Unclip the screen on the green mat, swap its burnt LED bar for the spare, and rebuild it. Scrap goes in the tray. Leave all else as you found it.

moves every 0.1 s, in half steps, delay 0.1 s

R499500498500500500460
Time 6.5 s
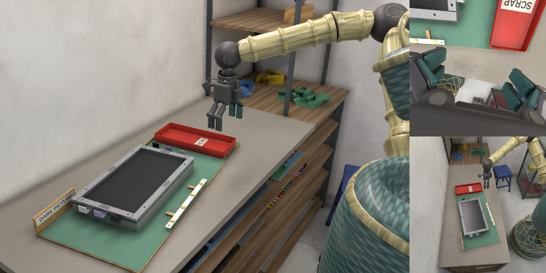C527 R518641547501600500559499581112e635557543

R496500495500502500460
R491500492500506500460
R481502482500516500460
R471504469500524500465
R463506461500530500500e456476478
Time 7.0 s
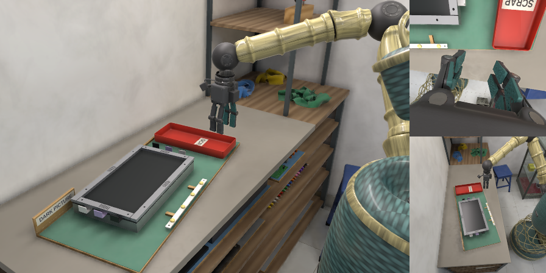C527 R516642544501600500565499576046e633555542

R457506457500536500500e448474474
R455508454500538500500e444472469
R455508454500538500500e445472467
R455508454500538500500e446474465
R455506454500536503500
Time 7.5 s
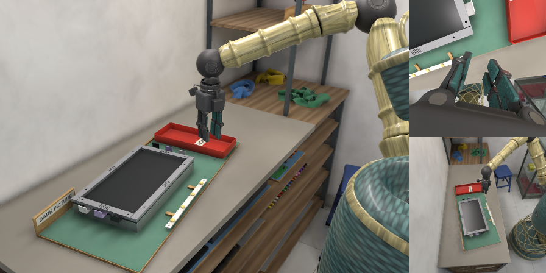C527 R504644532501600500587499549034e618547534

R455508454500536503500
R455506454498538501500
R455508454500538500500e444480459
R455508454500536500500e445484461
R455508454498536501500e446484458
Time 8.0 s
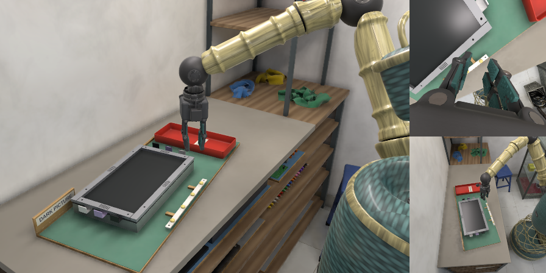C527 R492647519501600501599499515034e603540522

R455508454498538501500e447484453
R455508454500538500500e448486451
R455506454500538500500e448488451
R456508455500536503500e451490452
R460512457500532503500e453492455
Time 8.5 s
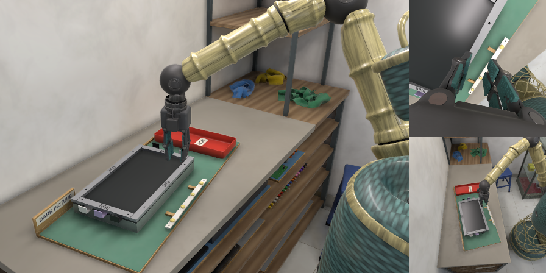C527 R479649507501600500598499479034e587537509

R466526465500528500500e455500464
R475542476500520500500e456508475
R486548485500512500500e467510490
R495538494e479510498
R499522498
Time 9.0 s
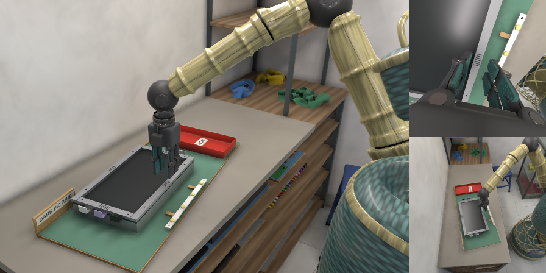C527 R472658499501600500592499460034e575537500

hold
hold
hold
hold
R502508499
R502518499
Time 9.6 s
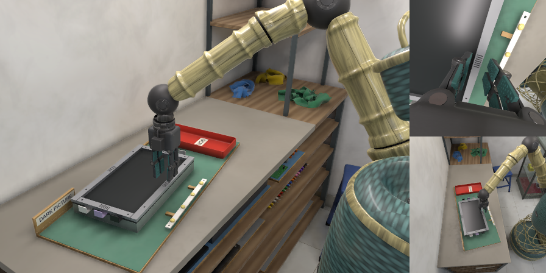C527 R472660499500600500592500460034e574538500

R500530500
R500538500
R502534499
R503526500
R501516502
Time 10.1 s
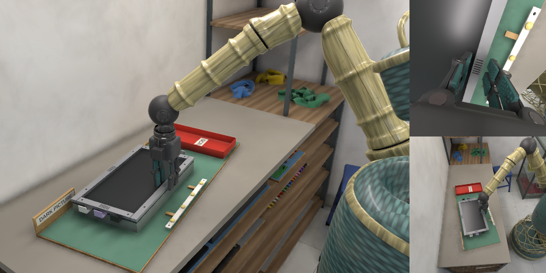C527 R472669499500600500592500460034e570540500

R500508500
hold
hold
R500504500500500500466
hold
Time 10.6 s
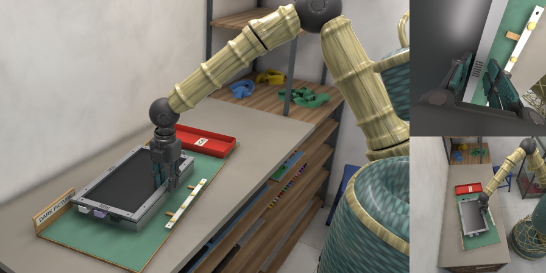C527 R473670500500600500592500460033e569541500

hold
hold
hold
R500502500496500495500e495512516
R499500498494500489500e490518523
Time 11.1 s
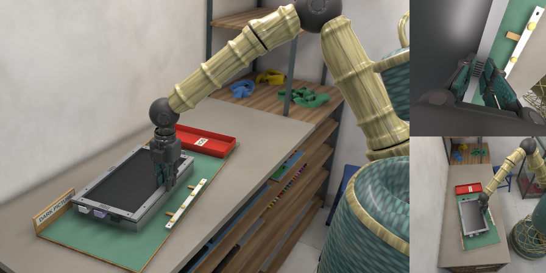C527 R472670500500600500592500460019e569541500

R497500500491500484500
R497500500490500480500
R498504501490500480500
R500506500491500482500
R500504500
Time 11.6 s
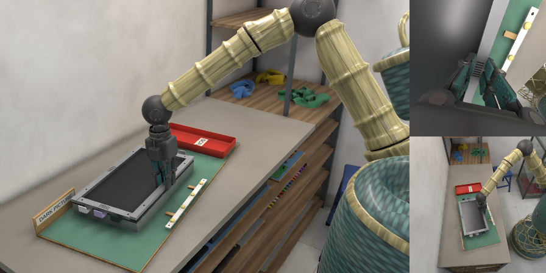C527 R472669500509599496591490460019e567544504

R502502499
R502496499500500500500
R500490497504500509500
R503484498506500515500
R503482498509500518500
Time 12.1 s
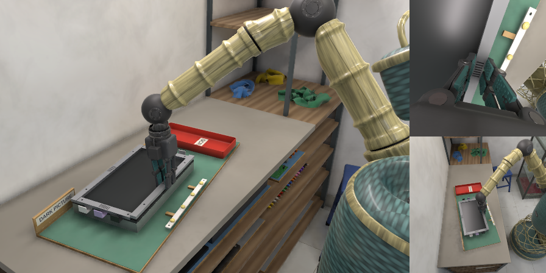C527 R472668500507600496591492460019e567544504

R503488498507500512500
R502496499
hold
hold
R500486500
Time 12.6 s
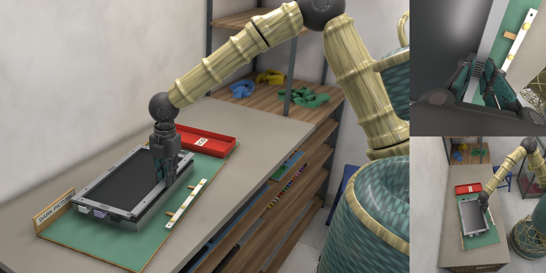C527 R473666500500600500592500460019e571539501

R501474502
R509468516500496500500e526494515
R518470534500490500500e536498531
R529482561500482500500e545506546
R539494581500476500500e549512558
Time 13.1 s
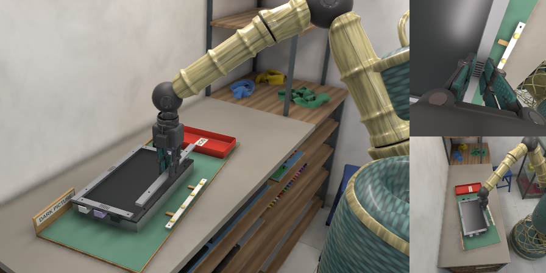C527 R475659505500600500594500465019e577538504

R544500592500474500500e554518565
R548502597500474500500e558520567
R550502595502474499500e558524564
R548500597502474499500e557526559
R548500597502472499500e557528555
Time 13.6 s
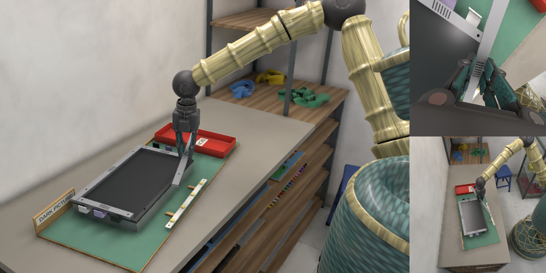C527 R488659531500600500599500490019e592543521

R548500597502472499500e557528555
R548502597502474499500e554530552
R547502595500474500500e553532547
R547500595501472502500e554534545
R548500597503472500500e551536541
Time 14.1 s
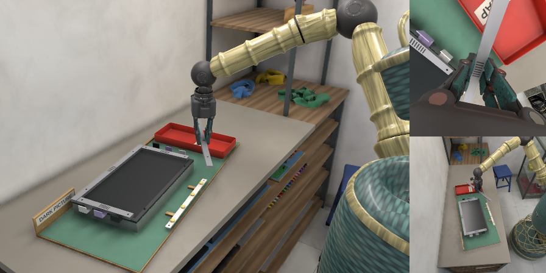C527 R501660558500600499599500516019e608552537

R548500597502474499500e547538539
R547500595502474499500e545538536
R547500595502472499500e543536533
R548502597502472499500e539538531
R547502595500474500500e534538529
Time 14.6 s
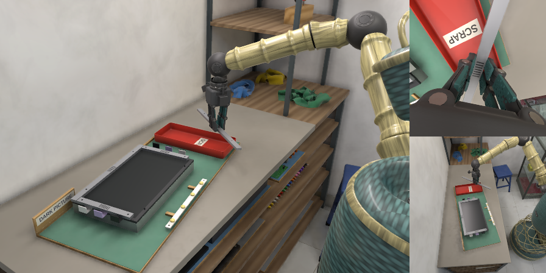C527 R514660585500600499591500542019e621563548

R547500595501474502500e533536527
R547498595503474500500e529536525
R547500595502472499500e521538524
R547502595502472499500e517538522
R547500595503474500500e513536520
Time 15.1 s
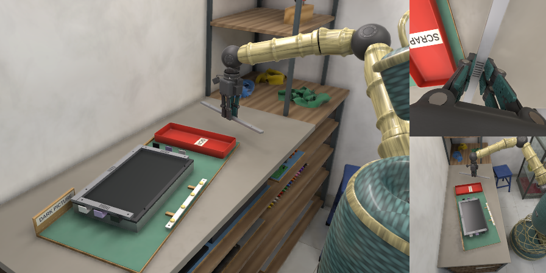C527 R527660612500600499577501564019e630574556

R547504595503474500500e507536520
R546510593502474499500e501540522
R541532584502476499500
R533552570503480500500
R523572548503486500500
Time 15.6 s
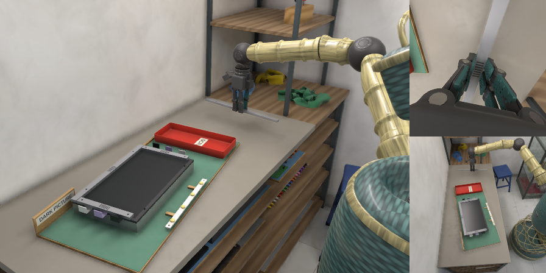C527 R539665637500600499560501580019e631585562

R512580526503492500500
R503566510
R498544501e499522508
R499522496500500500500
R499512496
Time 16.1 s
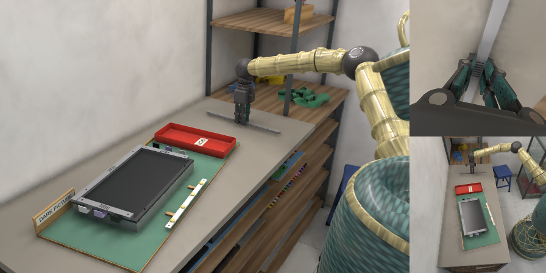C527 R542682642500600500555500583019e630594565

hold
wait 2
R499504498
R499500498500500500515
hold
hold
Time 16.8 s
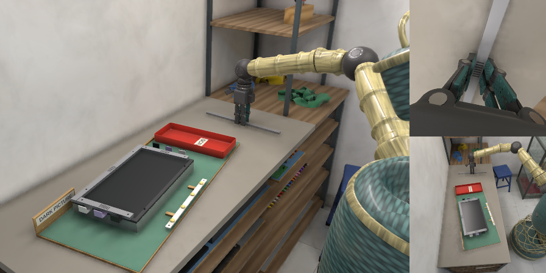C527 R542682642501600500555500584023e629594566

hold
R500498497
R500488497
R499472498
R495446494501502502500
R488426487500504500500
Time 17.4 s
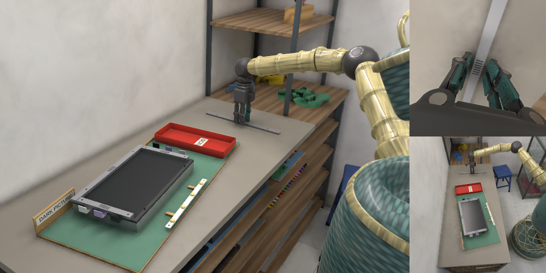C527 R542680642500600500555500584034e630593565

R473418470500510500500e494464485
R455426454500514500500e488464484
R441448439500518500500
R432470426497524500500
R427486423497526500500
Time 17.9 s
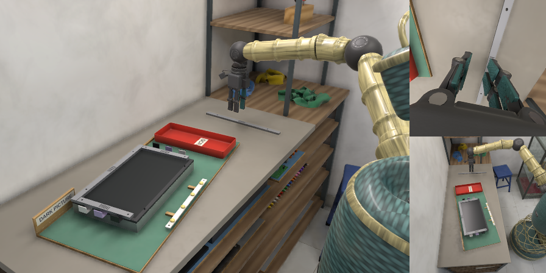C527 R533661633500600500564500577034e627583561

R425494421500524500500e461472482
R425494421500524500500e460474483
R427494423498526501500e456474481
R427494423498526501500e450474477
R425496421500524500500e448474474
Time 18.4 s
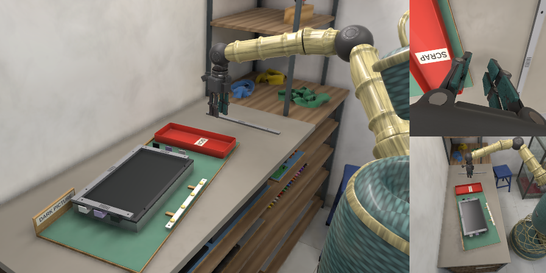C527 R513659611500600500581500559034e616574555

R425494421500524500500e445474474
R425496421498526501500e444476472
R427496423498526501500e441478469
R427494423500526500500e440480467
R425494421500524500500
